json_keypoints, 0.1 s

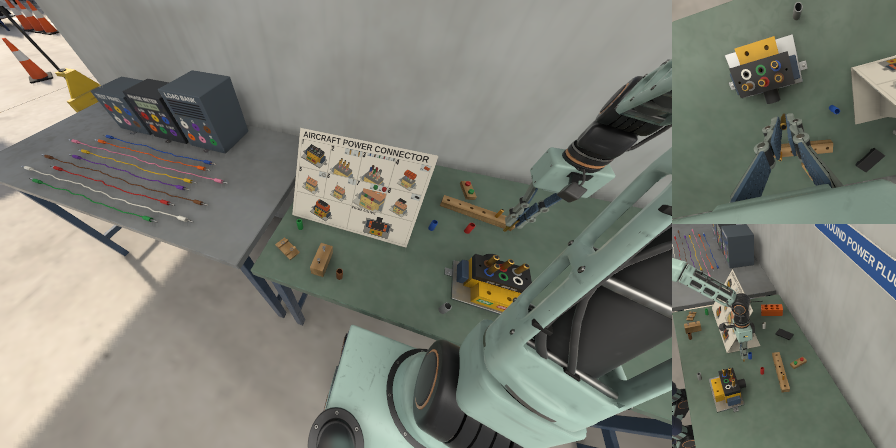R 462 -155 209, 1 0 -100, 0 100 0, 10. Base. Camera -11 159 656, 55 20 -81, 33 -94 0
{"arm": {"points": [460.7, -155.6, 328.7, 461.7, -170.6, 208.6, 461.6, -140.2, 208.7]}, "base": [0.0, 0.0, 0.000]}

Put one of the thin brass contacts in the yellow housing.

{"arm": {"points": [415.3, -170.7, 352.7, 414.9, -179.9, 232.6, 414.8, -159.9, 232.7]}}
